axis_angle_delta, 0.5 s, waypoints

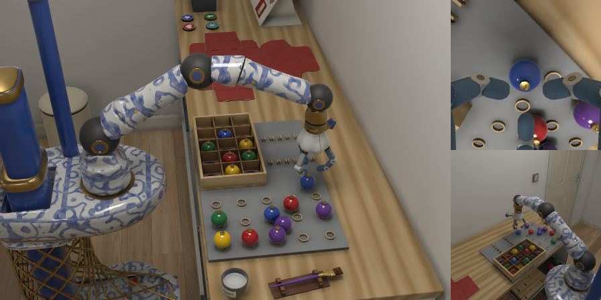R 651 -69 85, -1 0 -100, 21 -98 0, 38, tips 0 -26 133, 24 14 133, -23 13 133. Base. Camera 254 -1313 1191, 9 77 -63, 99 -12 0

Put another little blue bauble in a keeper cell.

position: -0.2 0.0 -2.4; gripper: 1.9; thumb: 0.0 0.8 0.0; index: -0.9 -0.6 0.0; middle: 0.9 -0.5 0.0
base: 0.0 0.0 0.0
